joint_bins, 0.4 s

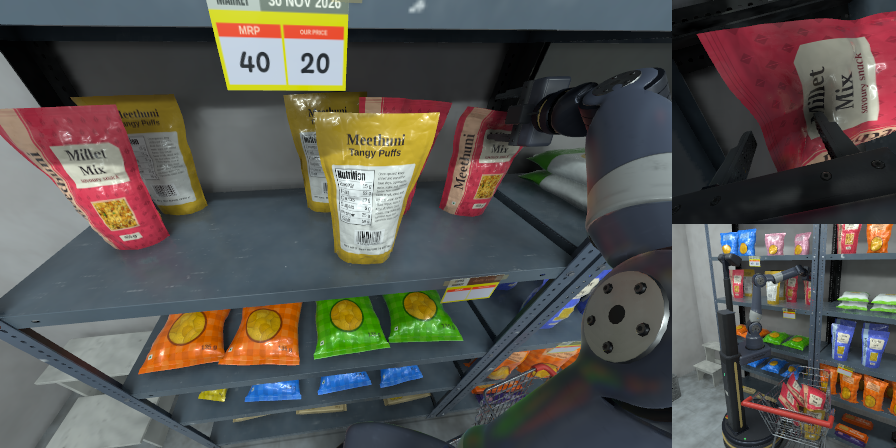R joints 18 15 59 50 47 40, 640 -56 1498, 92 29 -26, -25 -9 -97, 70. Torso joints 577. Base. Head 13 38. Camera 25 173 1616, 77 18 -61, 23 -97 0

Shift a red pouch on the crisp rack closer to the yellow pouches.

128 128 126 131 127 127 163 128 128 128 128 128 128
